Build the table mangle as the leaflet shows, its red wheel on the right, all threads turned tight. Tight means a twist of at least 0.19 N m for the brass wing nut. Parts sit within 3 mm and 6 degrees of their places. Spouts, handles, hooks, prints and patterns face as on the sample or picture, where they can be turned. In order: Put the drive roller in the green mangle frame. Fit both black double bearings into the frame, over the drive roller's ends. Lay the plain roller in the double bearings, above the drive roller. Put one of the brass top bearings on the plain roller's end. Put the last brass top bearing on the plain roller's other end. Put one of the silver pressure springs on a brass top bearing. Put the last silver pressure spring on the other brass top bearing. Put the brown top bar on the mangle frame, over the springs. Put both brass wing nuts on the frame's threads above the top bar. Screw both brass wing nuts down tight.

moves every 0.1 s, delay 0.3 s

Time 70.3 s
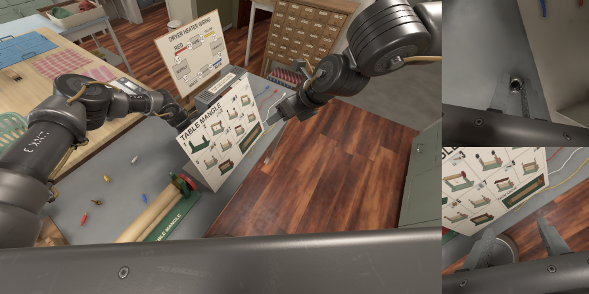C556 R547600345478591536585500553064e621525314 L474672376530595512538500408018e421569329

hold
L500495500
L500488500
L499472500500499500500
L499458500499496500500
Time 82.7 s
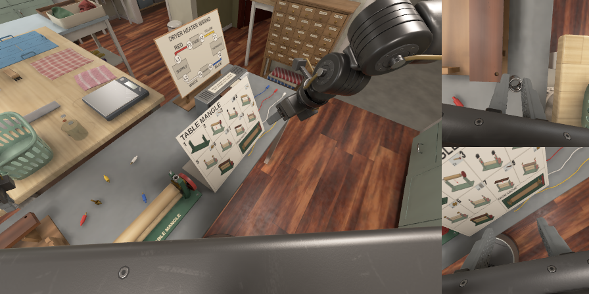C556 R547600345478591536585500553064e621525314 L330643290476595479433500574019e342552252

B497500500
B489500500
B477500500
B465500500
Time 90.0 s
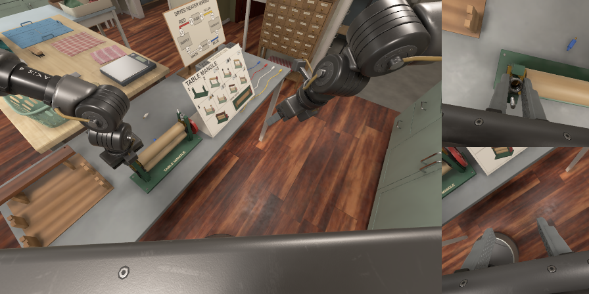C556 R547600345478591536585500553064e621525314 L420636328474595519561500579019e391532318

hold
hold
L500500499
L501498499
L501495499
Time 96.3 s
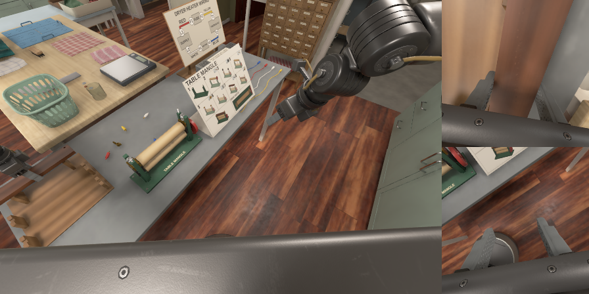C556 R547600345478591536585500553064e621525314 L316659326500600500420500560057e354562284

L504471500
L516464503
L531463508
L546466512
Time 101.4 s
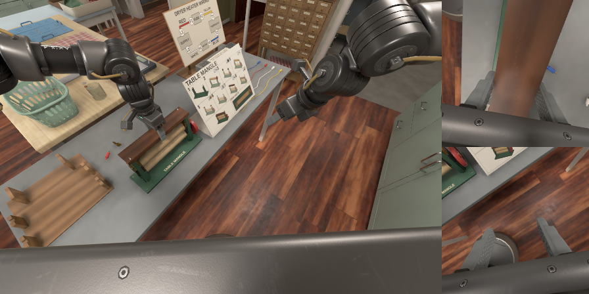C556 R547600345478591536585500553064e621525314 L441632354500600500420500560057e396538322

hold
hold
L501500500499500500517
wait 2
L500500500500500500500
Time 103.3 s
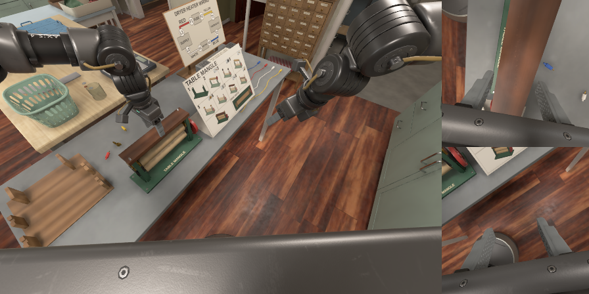C556 R547600345478591536585500553064e621525314 L441624354500600500420500561064e395533320

hold
hold
hold
B500500502
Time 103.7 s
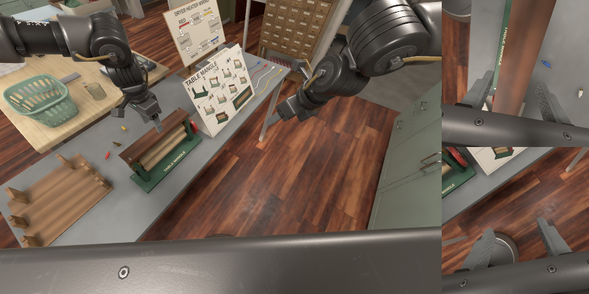C556 R547600345478591536585500553064e621525314 L441619354500600500420500560064e395529320

B503500508
B506500518
B510500529
R497501502 B514500540
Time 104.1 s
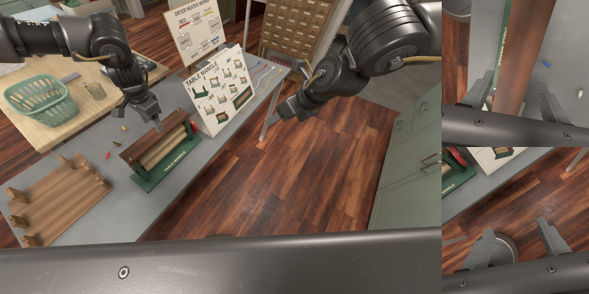C556 R547600345477591536585500553064e621525314 L441619354500600500420500561064e395529320

L497501501 B518501550
B520501558
R498500501 B522501564
L499500499 B525502571
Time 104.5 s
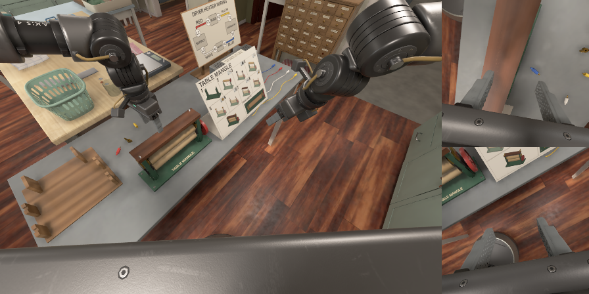C556 R547600345477590536585500553064e622525311 L441619354500600500420500561064e397529321

B527502578
B528502579
B528502580
R499499500 B529502582
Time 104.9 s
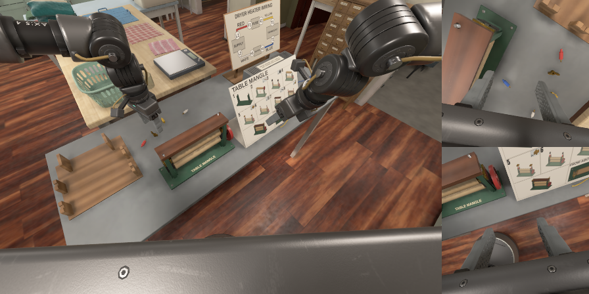C556 R546600346477590536585500553064e623525309 L440619354500600500420500560064e397529322

B529502582
L499499499 B528502579
B526502577
B524502570
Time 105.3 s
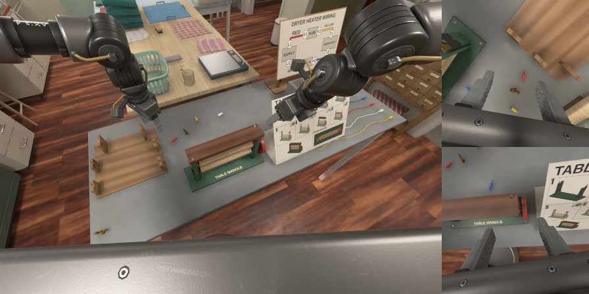C556 R546600345477591536585500553064e623525309 L440619354500600500420500560064e398529321

B522502563
B519502554
R502499498 L502499498 B517501547
L502499499 B513501536
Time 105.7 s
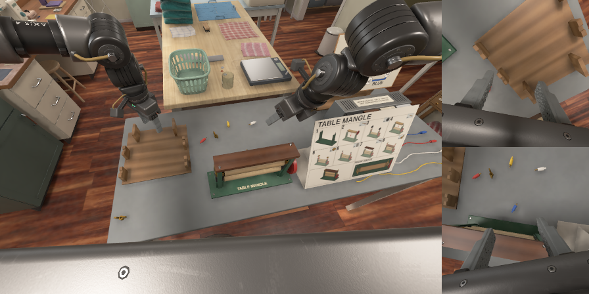C556 R546600345478591536585500553064e623525310 L440619354500600500420500561064e397529320

B509501527
R502500499 B505501516
L502499499
hold
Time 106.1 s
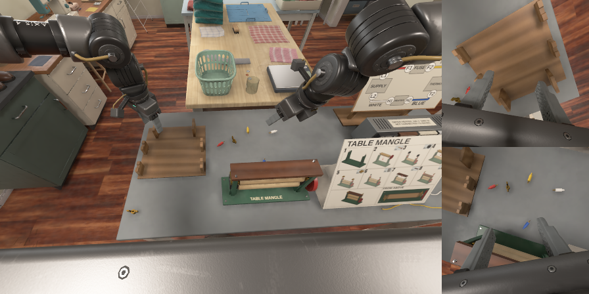C556 R547600345478591536585500553064e622525312 L441619354500600500420500561064e396529320

R502500498 L502499499
R501500499
hold
hold
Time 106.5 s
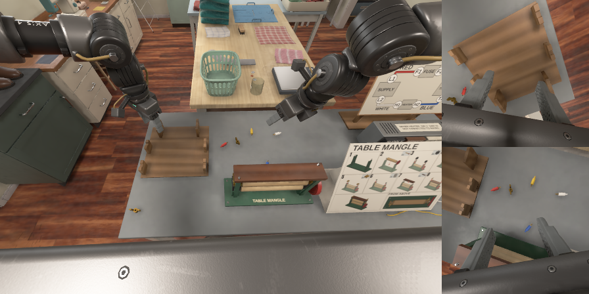C556 R547600345478591536585500553064e621525314 L441619354500600500420500561064e395529320

hold
hold
hold
R500502501499502500500 L499502497500503500500 B500500500
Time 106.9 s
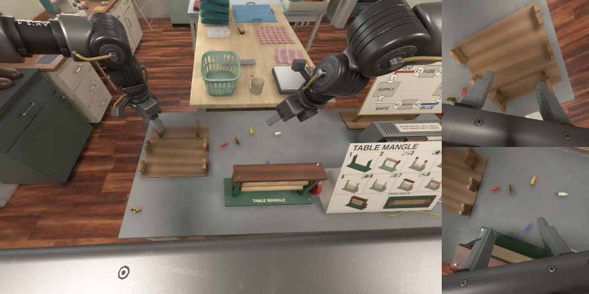C556 R547600345478591536585500553064e621525314 L441619354500600500420500561064e395529319

R498505502498504501500 L498504494500508500500
R495510505497507502500 L495509488500515500500
R494514507496510502500 L493512483500520500500
R492519508494513503500 L491515477500525500500
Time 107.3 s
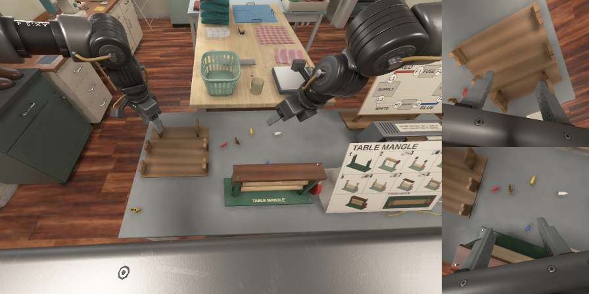C556 R547601346478591536586501551064e621525314 L440620354500600500422500563064e395529320

R491522510492517503500 L491516476500529500500
R490525512491519503500 L491517475500530500500
R490526513492520503500 L491517475500531500500e489505494
R489527513492520503500 L491517475500530500500
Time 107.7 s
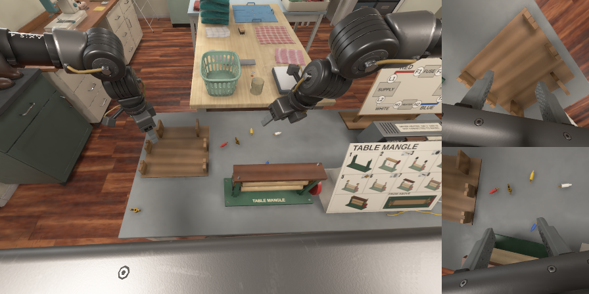C556 R544607348480592533593507537064e617528318 L438625346500600500444500583064e391531318

R489527512492520503500 L491516474500530500500
R490526512492520503500 L491517474500530500500
R490526512493520502500 L491517474500530500500
R490526513493521502500 L491517475500530500500
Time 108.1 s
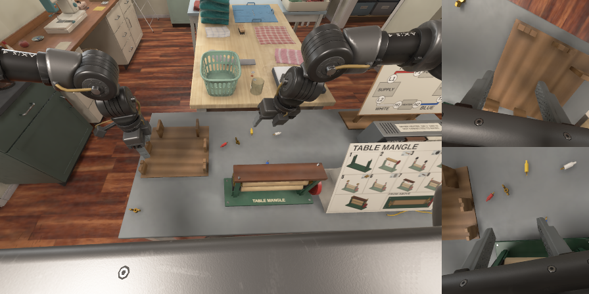C556 R540618354484595526599514509064e610535324 L434632336500600501483499599064e386533315

R489526513493521501500 L491517475499530500500e489508494
R489526513493521501500 L491517475500530500500
R490526512494520501500 L491517475500530500500
R490526512494521501500e478516508 L491517474500530500500
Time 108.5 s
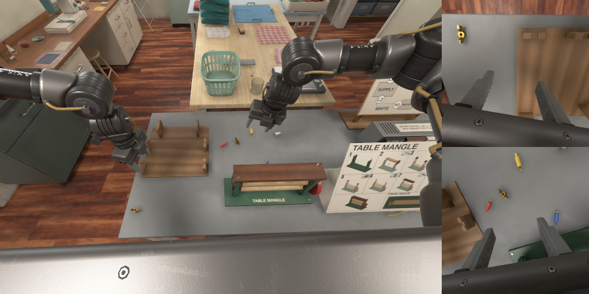C556 R536628359488597520596517479064e601542329 L430639326500600501525499597064e380538313

R490526512494521500500 L491517474500531500500e486523490
R489526512494521499500 L491516475500530500500e486525490
R489526512494521499500 L491517475500530500500e487521490
R489525513495521499500 L491517475500530500500
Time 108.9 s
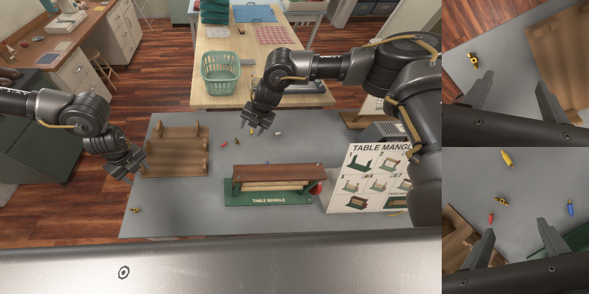C556 R532639364491599514586514451064e592550332 L427645316500600500563500578064e376542310

R490526513495521499500 L491517474500530500500
R491525512496520499500 L491517474500530500500
R491524511496519498500 L491516475500530500500e486523484
R492520510496517498500 L492515477500528500500e486524483
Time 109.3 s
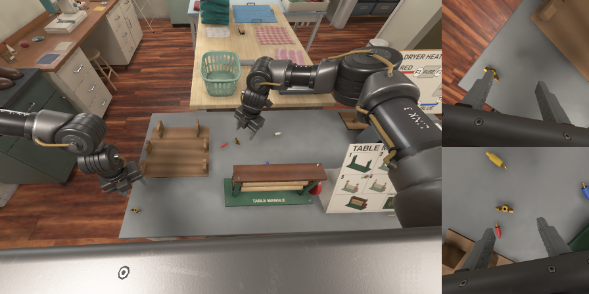C556 R528650369496600507568508427064e580557335 L423653306500600500589500545064e371551306

R493516508497514498500 L493514480500525500500
R495511506498510499500 L494510485500519500500
R497508503499506499500 L497506489500512500500
L499502495500505500500
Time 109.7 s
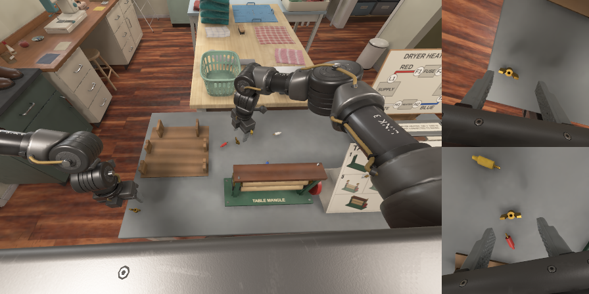C556 R524658374499600501547502412064e567565335 L420659297500600500600500507064e366560300

R500501500 L500501498
hold
L500500500500500500500
hold
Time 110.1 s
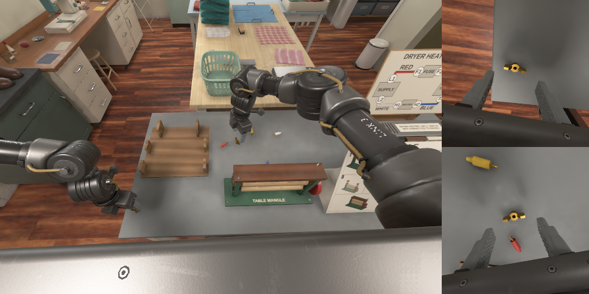C556 R523661375500600500540500408064e561568335 L418661293500600500600500492064e364563297

R500501500 L500501500
R500504501 L500504501
R500509501 L500508501
R500513501 L500513501
R500516501501499500500 L500517501500499500500
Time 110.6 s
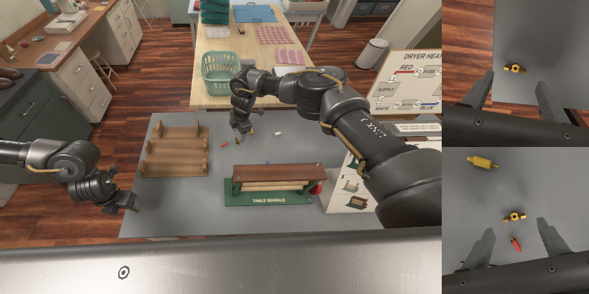C556 R523662375500600500540500408064e561568335 L418662293500600500600500492064e363564297

R500519500 L500520501
R500519500 L500519501
R500516500 L500516500
R500512500 L500511500
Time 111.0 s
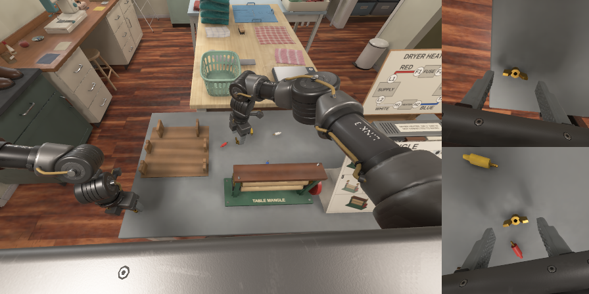C556 R523667375500600500541500409064e559571334 L418667293500600500600500493064e364567296

R500508500 L500507500
R501504500 L501503500
hold
hold
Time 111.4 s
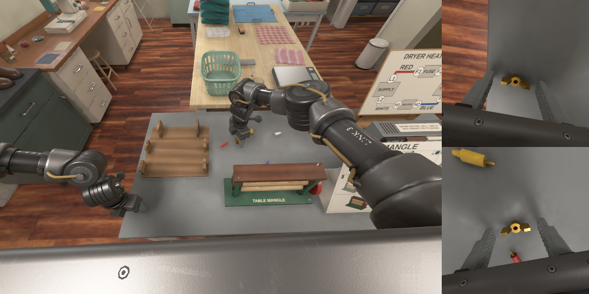C556 R523673375500600501541500409064e556575332 L418673294500600500600500493064e364572295

R500500500500500500460 L500500500500500501460
R500500500500500500460 L500500500500500501460
R500500500500500500460 L500500500500500500460
L500500500500500500460
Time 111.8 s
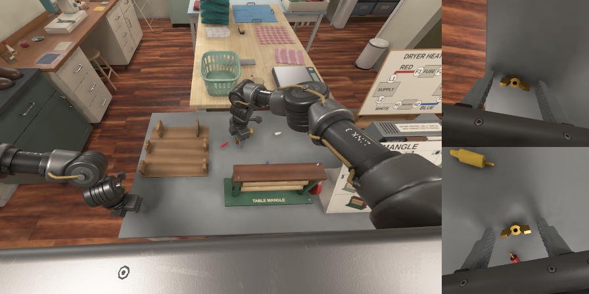C556 R523674375500600501541501409064e556576332 L418674294500600500600500493064e364572295

R500499500500500500460 L500500499500500500460
R500499500500500500490
R500500500500500500490
R500500500500500500490 L500500500
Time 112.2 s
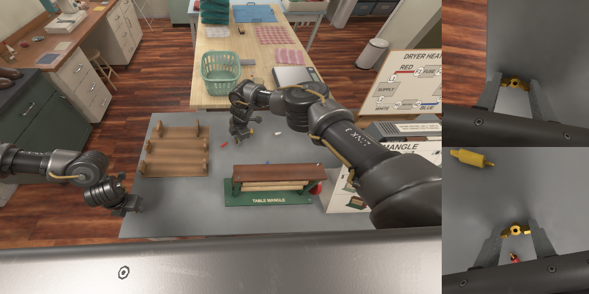C556 R523674375500600501541500409040e556576332 L418674294500600500600500493040e365572296

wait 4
R500496499 L500496500
R500491499 L501490500
R502481498500499500500 L505479501e503485509
R506472495500497501500 L511470503e509478518
R514465489500490501500 L526463506
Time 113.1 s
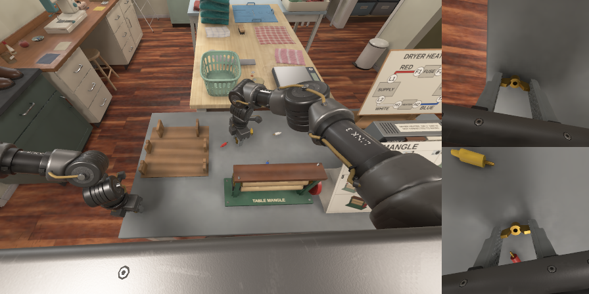C556 R523673375500600501541501409040e556576332 L418673294500600500600500493040e365572296

R523464481499482500500 L540462509
R530464474499476500500 L551463512500499500500
R535465469499474500500 L556465513
R538466465499473500500e554467494 L558468512
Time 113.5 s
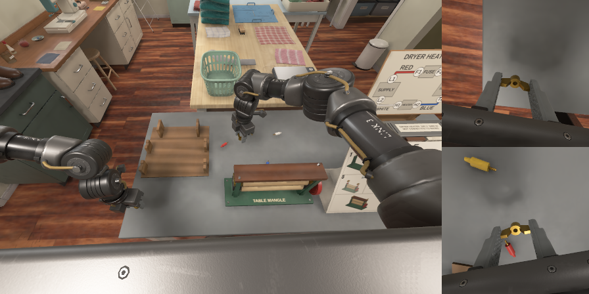C556 R527662372500600501549501413040e566569335 L425661295500600500600500493040e369565303

R538467464499473500500e548460491 L558470510e572469537
R539468463499472500500e547461487 L560471510500499500500e571468528
R540470462499472499500e546469483 L560471509e567469520
R540472462499472499500e546474480 L561472508e562471513
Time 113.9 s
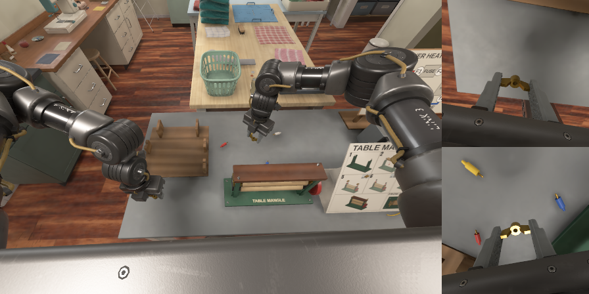C556 R540648360500600501577501436040e586557333 L447647300500600500600500494040e393555321

R540472463499472500500e545475477 L561473506500499500500e560473507
R540472463499472500500e542468474 L562472504e558474502
R540472462499472500500e541469470 L561472502500499499500e555476497
R540472461499472499500e541475466 L562473501e553476495
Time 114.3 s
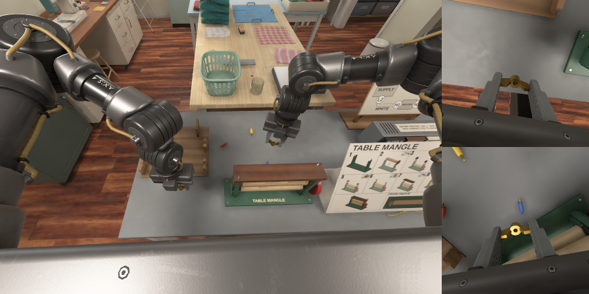C556 R555636345500600501595500469040e605544327 L471636303500600500600500494040e421542330

R539473462500473499500e542482463 L561474502500499499500e553468488
R536477465500476500500e538488464 L557477504e548470485
R532481469499478500500e533492465 L551480506e541478486
R523487478499484500500e523493473 L538485506
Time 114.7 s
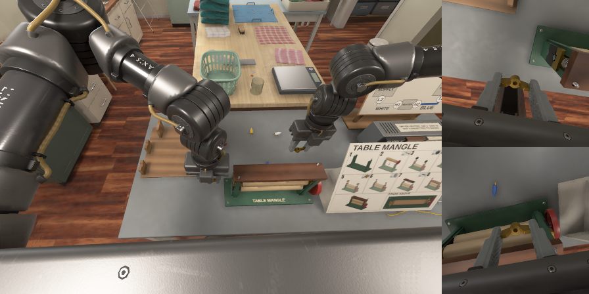C556 R571624330500600501600500507040e623532315 L496625304500600500600500496040e444532329

R514492487499490499500e513493483 L524491505
R505496494499495499500e504495493 L510496504
hold
hold
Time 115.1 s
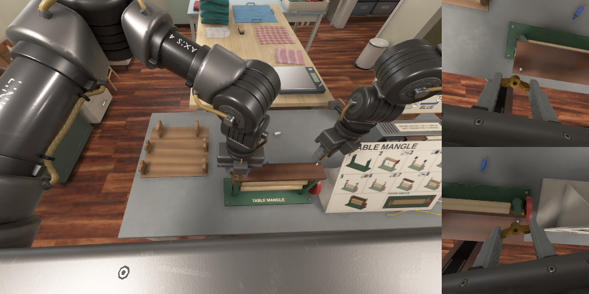C556 R582618319499600501594501533040e635528302 L514617306500600500600500496040e460523324

hold
hold
hold
hold
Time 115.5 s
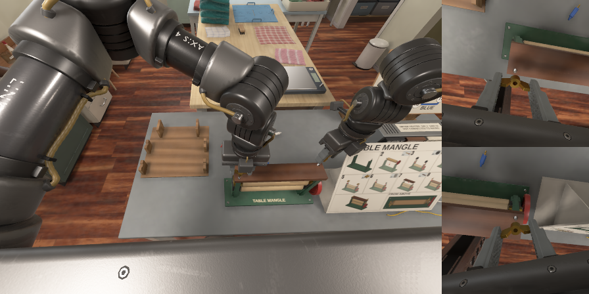C556 R583617318500600500593500536040e637527299 L516617306501600500600499496040e463522323

hold
hold
L499500499
hold
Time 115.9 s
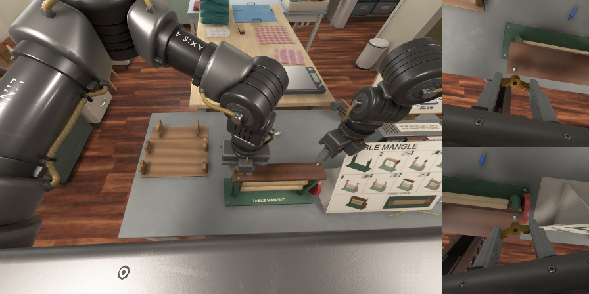C556 R583617318500600500593500536040e637527299 L516617307500600500600500496040e463522323

hold
hold
R500501500 L499501500
R500503500 L499504501
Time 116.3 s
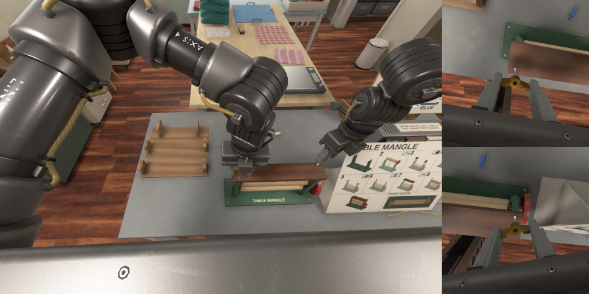C556 R583617318500600500593500536040e637527299 L516617306500600500600500496040e463522323

R500507500 L500508501
R500510500 L500510501499500501500
R499512500 L500512501
R499512500 L500512501
R500510500 L500510501
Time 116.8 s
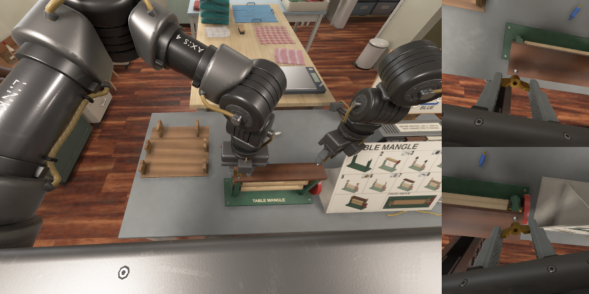C556 R583618318500600500593500536040e637528300 L516618307500600500600500496040e463523323

R500508500 L500508500
R500505500 L500505499
R500503500501502500500 L500503500500501500500
R500501500501509500500 L500501500500509500500
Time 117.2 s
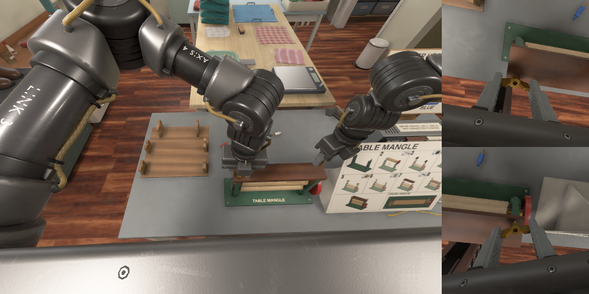C556 R583623318500600500593500536040e636531301 L516623307499600499600501496040e464527324

R500500500500519500500 L500500500500519500500
R500500500500532500500e498496501 L500500500500532500500
R500500500500542500500 L500500500500542500500
R500500500500551500500 L500500500500552500500
